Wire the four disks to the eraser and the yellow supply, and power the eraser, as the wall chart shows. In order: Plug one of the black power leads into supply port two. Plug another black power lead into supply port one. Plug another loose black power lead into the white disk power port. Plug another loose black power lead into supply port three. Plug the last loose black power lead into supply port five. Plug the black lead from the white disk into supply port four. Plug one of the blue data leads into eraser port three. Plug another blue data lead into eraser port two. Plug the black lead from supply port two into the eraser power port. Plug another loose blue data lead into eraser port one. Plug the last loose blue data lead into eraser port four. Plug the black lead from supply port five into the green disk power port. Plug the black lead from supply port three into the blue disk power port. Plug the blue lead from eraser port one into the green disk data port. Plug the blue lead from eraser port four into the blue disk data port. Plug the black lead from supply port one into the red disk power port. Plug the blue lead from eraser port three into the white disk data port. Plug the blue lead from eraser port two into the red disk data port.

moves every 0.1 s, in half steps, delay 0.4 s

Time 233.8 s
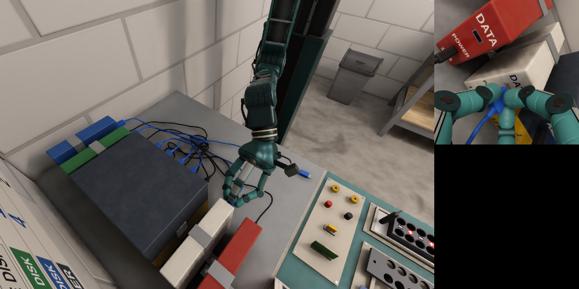C550 R515610301450553432415455528008t500485653i504502648m486508653e547583408

R490500490t500519490
R489508488500504500500
R489506488
R489494488
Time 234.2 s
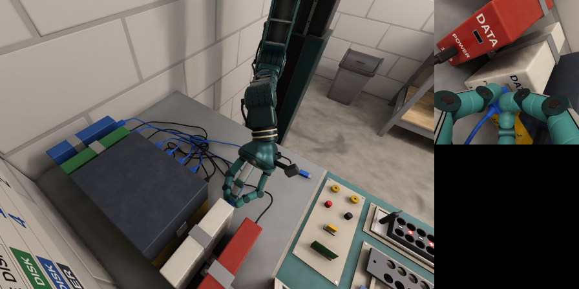C550 R514610301450553432415455528004t500485653i500500645m486508652e547583408

hold
R489506488
hold
R489496488
